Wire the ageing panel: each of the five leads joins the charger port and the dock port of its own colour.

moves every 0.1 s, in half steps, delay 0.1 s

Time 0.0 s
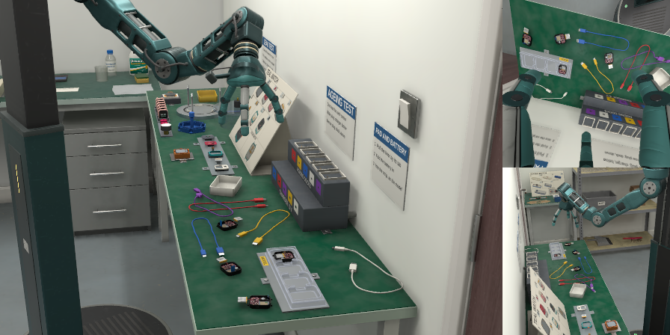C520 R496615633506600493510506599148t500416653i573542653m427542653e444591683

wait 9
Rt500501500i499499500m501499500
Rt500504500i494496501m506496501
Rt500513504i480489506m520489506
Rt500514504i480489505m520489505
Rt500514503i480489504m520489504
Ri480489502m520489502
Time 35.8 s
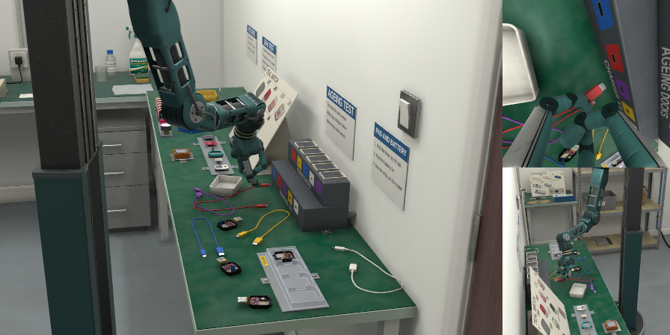C520 R502679695530595495569474433006t500493648i482489599m495503649e456607635

hold
hold
hold
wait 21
R495496507508504501500
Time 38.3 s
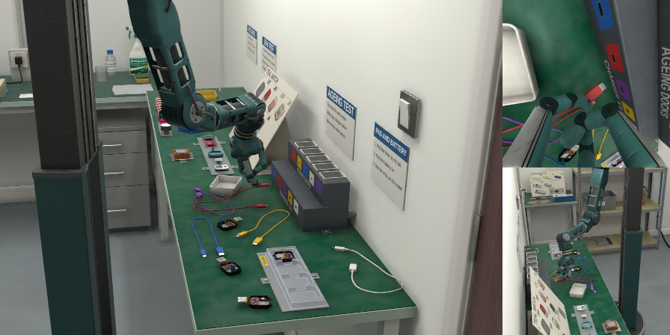C520 R502679695530595495569474433006t500493648i482489599m495503649e456607635

R491492514515510502500
R488492516518512503500
R488494516518510503500
R490498516517510501500
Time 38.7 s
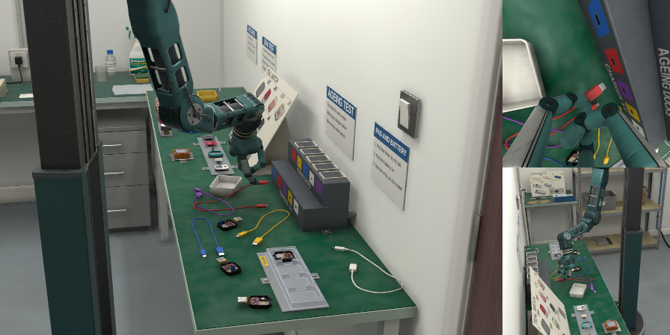C520 R500678697529596502566481427006t500493648i482489599m495503649e454608632

R495504515515510502500
R499510514514508501500
R503514513511506501500
R511512509506504500500
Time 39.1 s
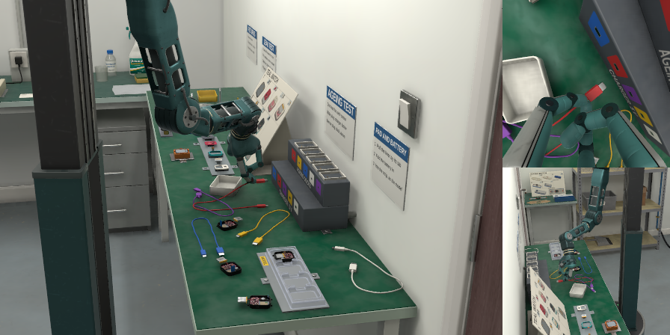C520 R499679701528595511560491421006t500493648i482489599m495503649e452609630

R517506507
R513502502
hold
hold
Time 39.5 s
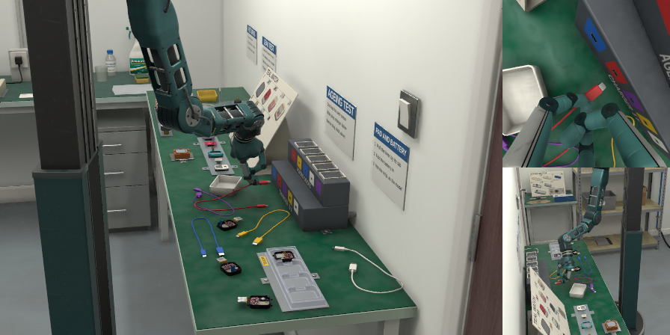C520 R501680702528595513559493419006t500493648i482489599m495503649e454608632

hold
hold
hold
hold
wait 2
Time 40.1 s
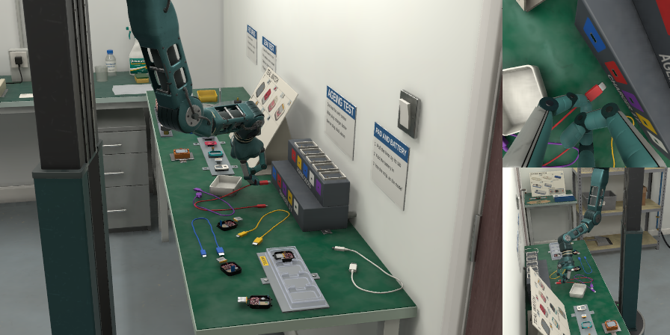C520 R501680702528595513559493420006t500493648i482489599m495503649e454608632

hold
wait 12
R511498509496502501500
R522498516494506502500
R520500514496504501500
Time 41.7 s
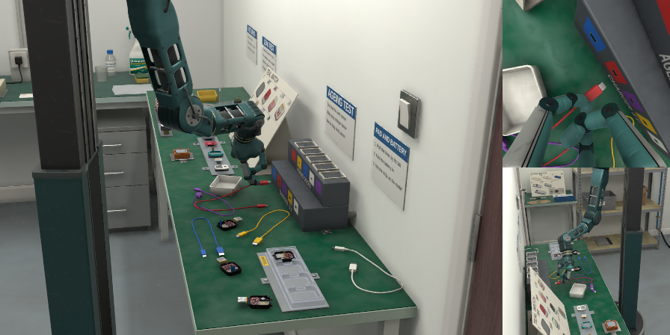C520 R502680703528595511559492419006t500493648i482489599m495503649e455608633

R512502505
hold
hold
hold
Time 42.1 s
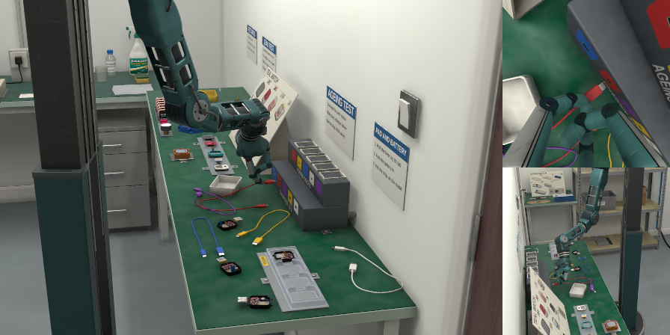C520 R505680705528596509557491418006t500493648i482489599m495503649e458607636

hold
hold
hold
hold
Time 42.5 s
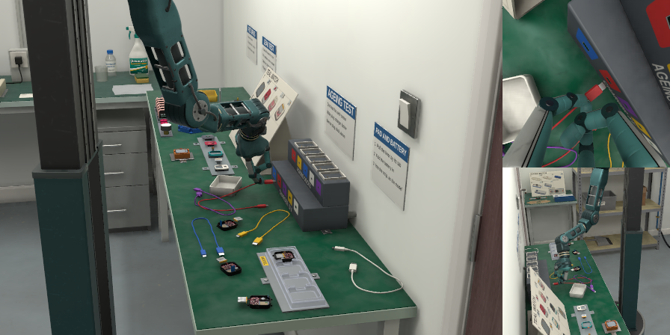C520 R505680704528596509557491418006t500493648i482489599m495503649e458607636

hold
hold
hold
R507500502497502500500
R511498504496502501500
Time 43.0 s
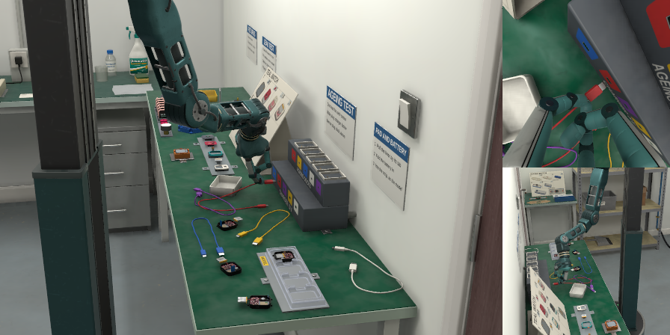C520 R505680704528596509557491418006t500493648i482489599m495503649e458607636

R511498504
R508500501
R506500500
R506500500
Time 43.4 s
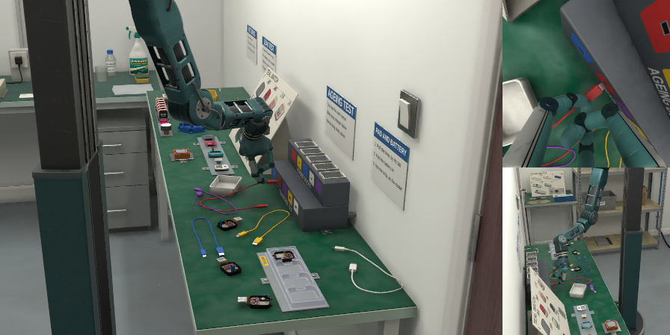C520 R507680705527596507556490418006t500493648i482489599m495503649e460606638

R507500502
R507500502
R510500502
R510498502
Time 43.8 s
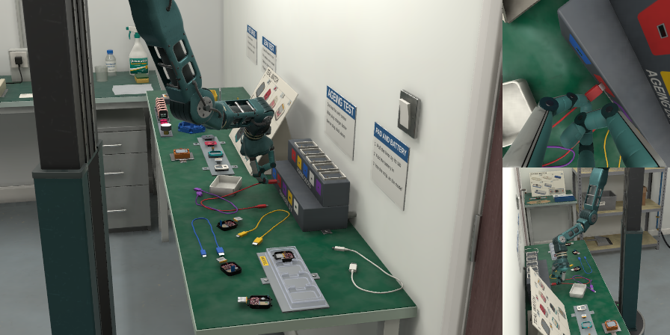C520 R508680705527596507557490418006t500493648i482489599m495503649e461605639

R511498504
R513496502
R515496503
R517496504
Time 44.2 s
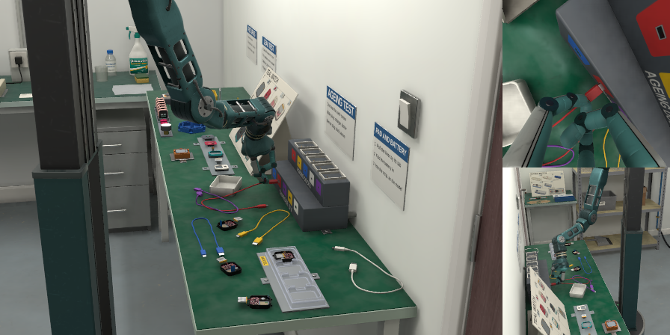C520 R508680705527596507557490418006t500493648i482489599m495503649e461605639

R518496506
R521496506
hold
hold
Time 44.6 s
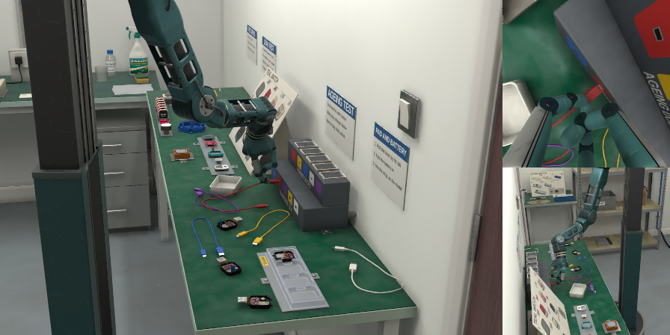C520 R509680705526596506557490418006t500493648i482489599m494503649e462604640

hold
hold
R518496506
R521496506
R524496506
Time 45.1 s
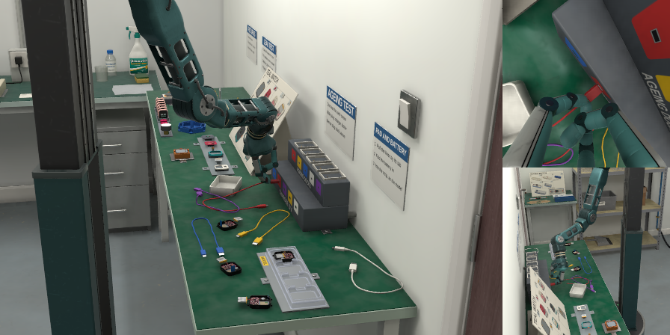C520 R510680705526596506557490418006t500493648i482489599m494503649e463604640

R525496505
R525494505502502496500
hold
Rt500503496
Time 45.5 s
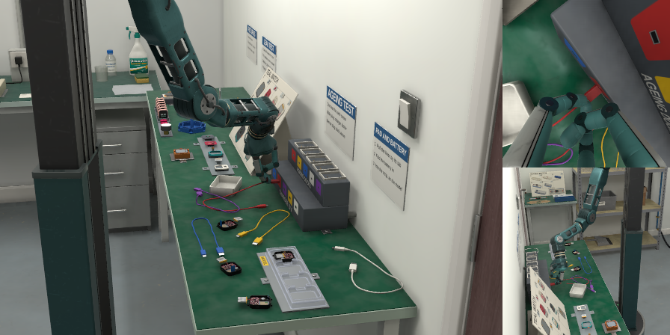C520 R510680705525597506557490418007t500493648i482489599m495503649e464604641

hold
Rt500502496
R518496506t500505495
R514496504t500508494
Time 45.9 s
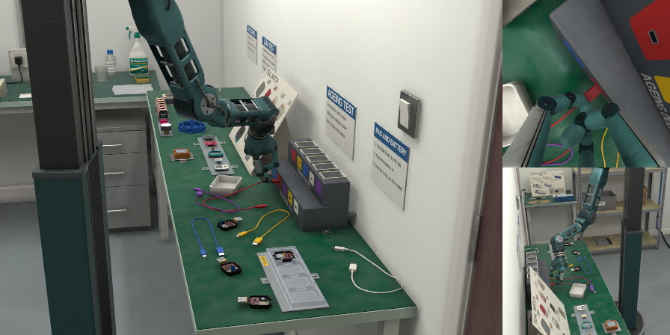C520 R510680705525597506556490418007t500491647i482489599m495503648e464604641

R508498503t500511492
R505498503
R503498503
R501498502t500507499
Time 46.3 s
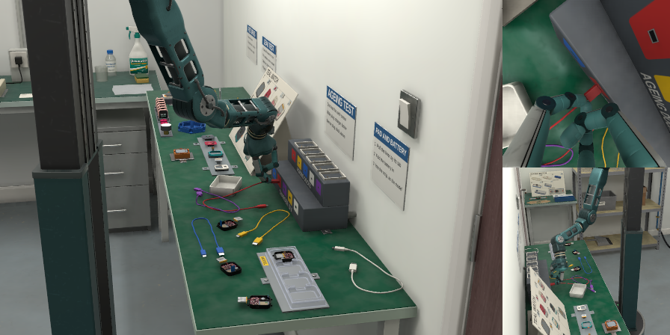C520 R510680705527596506556490418007t500491647i482489599m495503648e462604640

R500498500t500511496
R500498503t500514494
Rt500516489
Rt500515491
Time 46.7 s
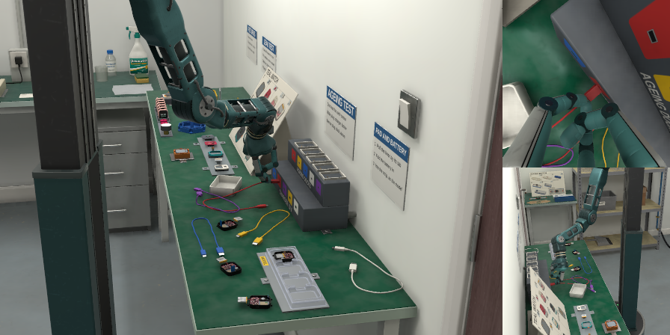C520 R510680705527596507556490418006t500493648i482489599m495503649e462605639

Rt500499497m495503501
R502500499t500487501m491505501
Rm491505500
Rt500487500m489506502
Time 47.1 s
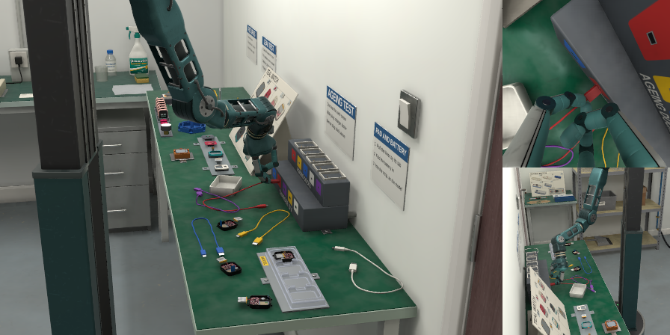C520 R510680706527596507556490418014t500487648i482489599m490506649e462605640

Rm494504503
Rt500500498m498501503
Rt500503499
Rm502499501
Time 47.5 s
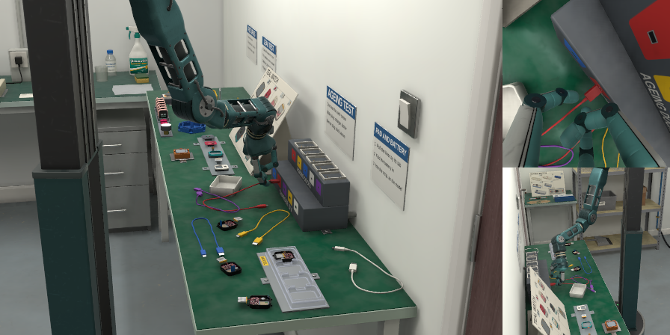C520 R510680706527596507556490418025t500479647i482489599m483510652e462605639

hold
hold
R496494501
R490488501
R487484501
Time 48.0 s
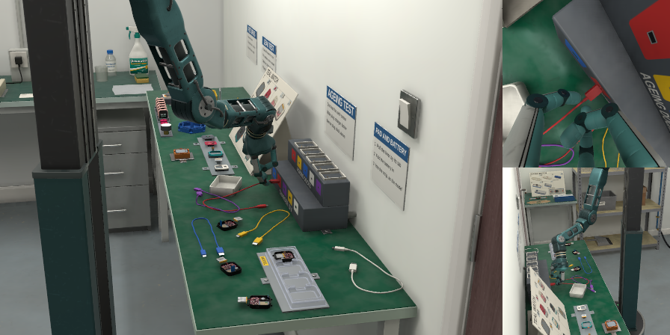C520 R509679706527596507556490418022t500481646i482489599m484509652e462605639

R483482499
R478478496
R473476487
R468482469493498498500
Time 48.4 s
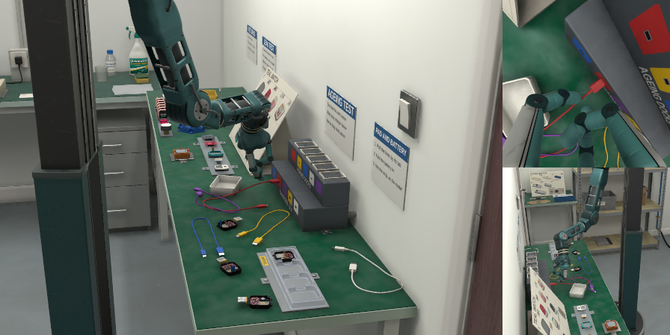C520 R505675705527596507556490418022t500481646i482489599m484509652e458606637

R465490451486496496500
R469508443483496496500
R476524442483496496500
R484530451486496496500
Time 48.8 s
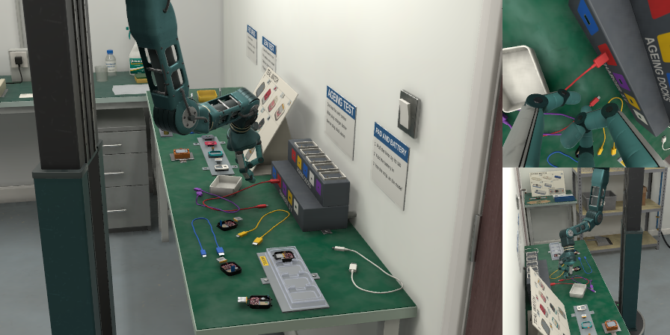C520 R498674694530595499558481421022t500481646i482489599m485509652e452609630

R488530462489498496500
R492526473492498497500
R494518481495498497500
R496510490
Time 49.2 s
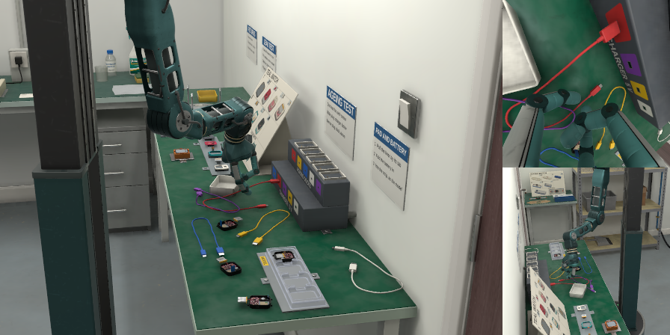C520 R496680686533594492559473424022t500481646i482489599m485509652e448610626

hold
hold
hold
R511510491498492501500
R520520483498486501500
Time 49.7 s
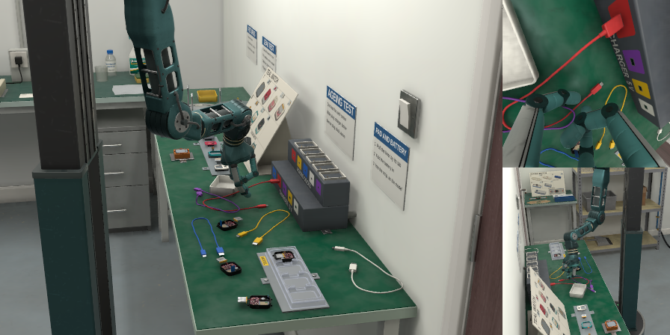C520 R496681686533594492559473424022t500481646i482489599m485509652e448610625

R524524479500484500500
R523522480501484502500
R515520487
R506520495
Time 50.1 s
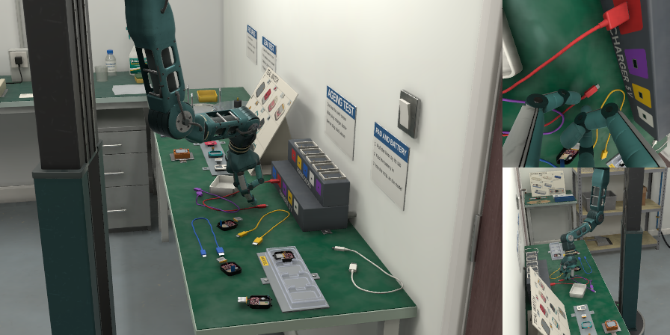C520 R500686682533594495567473431022t500481646i482489599m485509652e450610625

R502520499
R500518500
R500512500
R501514502m500500501
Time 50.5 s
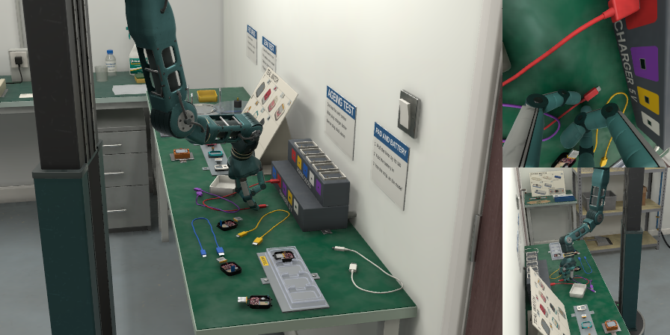C520 R501689681533594495568473432022t500481646i482489599m485509652e451610626

R500514503m499500502
Rm499500503
Rm501500503
Rm502499502
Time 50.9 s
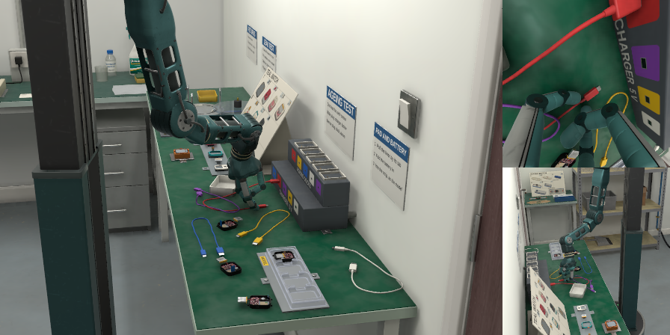C520 R501689681533594495568473432021t500481646i482489599m485509651e451610627

Rm502499502
R500512503m501499502
R501508504m500500503
Rm499501503
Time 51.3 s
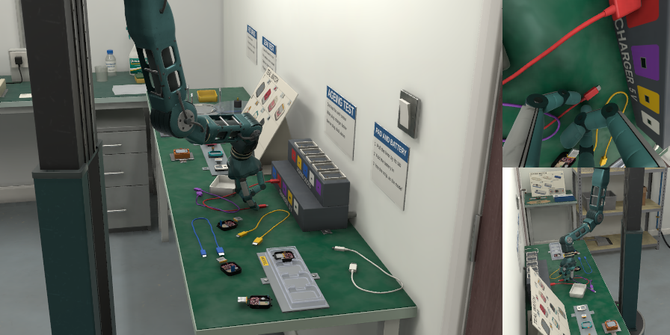C520 R501689681533594495568473432021t500481646i482489599m486508652e451610626

Rm498501502
hold
Rm498501500
Rt500512500m497502500
Rt500513500m516491492
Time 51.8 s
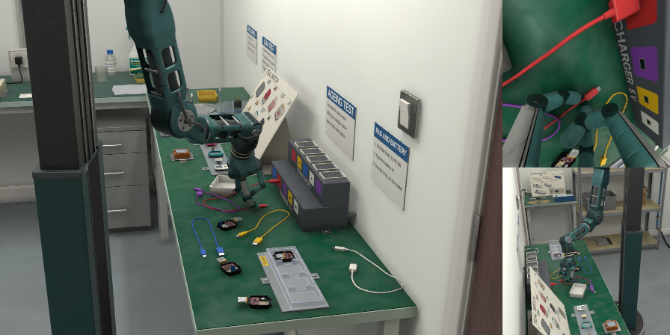C520 R501689681533594495568473432022t500481646i482489599m485509653e451610626

Rm517490490
hold
Rt500503498m515491488
Rt500507495m515491488
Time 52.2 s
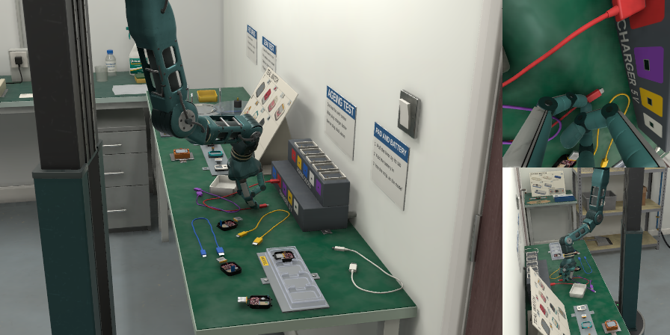C520 R501690681533594495568473432008t500492647i482489599m493504648e451610626

Rt500508494
Rt500509494
Rt500510493
Rt500511492
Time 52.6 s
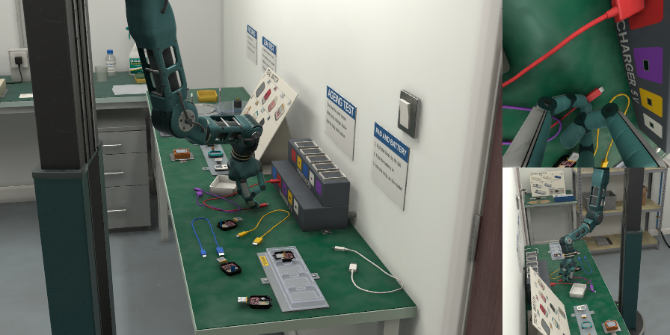C520 R501690681533594496568473432007t500492647i482489599m494503647e451610626

hold
hold
R499496498
R499490498
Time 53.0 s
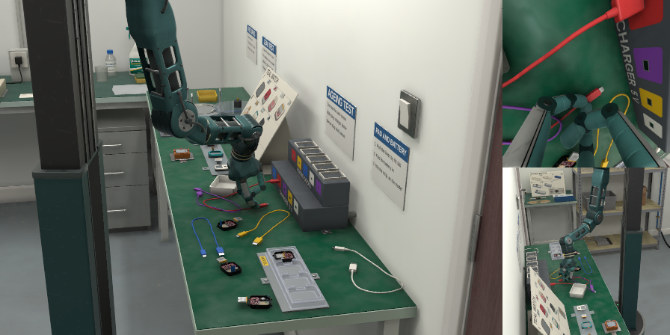C520 R501690681533594496568473432007t500492646i482489599m494503647e451610626

R500482500
R500476500
R500470500
R500466500
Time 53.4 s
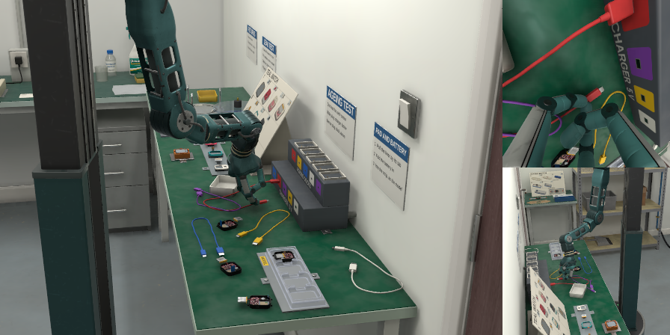C520 R501687681533594496568473432007t500492646i482489599m494503647e450610625

R501466502
R500472500
R500482500
hold
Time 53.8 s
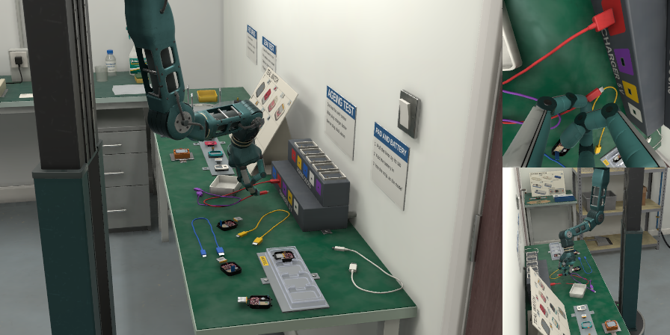C520 R501680681533594496568473432007t500492646i482489599m494503647e449610624

hold
hold
R503480516
R505456533501504502500
